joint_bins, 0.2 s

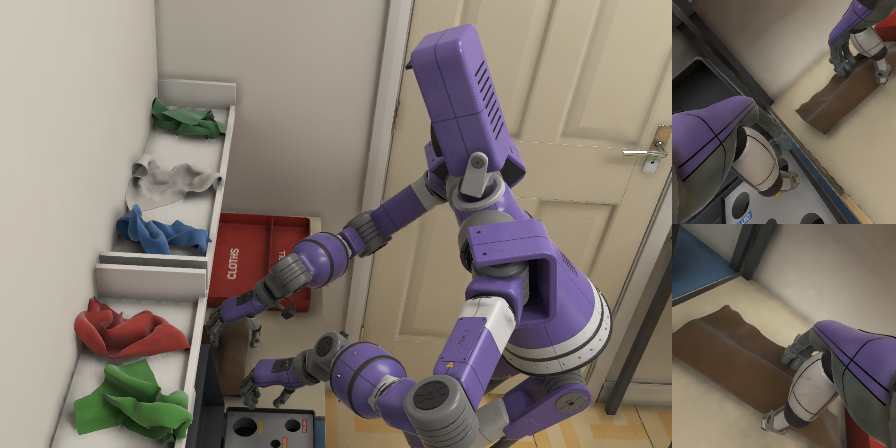R joints 65 13 -53 94 5 -78 52, 560 2 32, 6 0 -100, 100 4 6, 68, tips 15 5 124, 21 88 126, 4 88 126, -13 89 121. L joints 106 68 -107 126 20 -47 76, 479 205 82, 13 -3 -99, -96 23 -14, 27, tips 15 -26 124, 21 -68 125, 4 -68 125, -13 -68 122. Torso joints 376. Base. Camera 472 1266 1305, -7 -80 -59, -100 1 9

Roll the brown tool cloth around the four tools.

126 127 127 123 126 133 129 182 128 128 128 128 128 128 128 128 128 128 128 128 128 128 128 128 128 128 128 75 128 128 128 128 128 128 128 128 128 128 128 128 128 128 128 128
